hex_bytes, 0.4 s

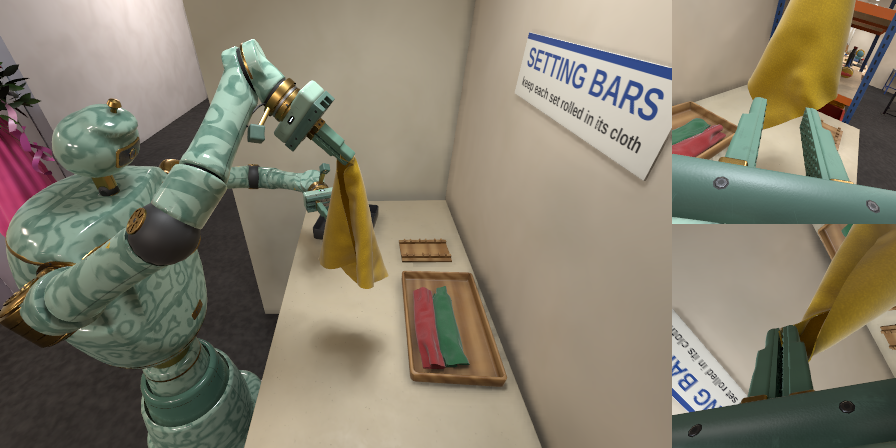R 4 234 546, 72 66 -20, -56 73 39, 2. L -32 497 759, 34 -3 -94, -94 -5 -34, 31. Base. Camera 786, -3 57 82, 100 5 0

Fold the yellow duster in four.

7DC7A37B37D46546B1FFF77C84B86E77B8CD7DDB90800800800
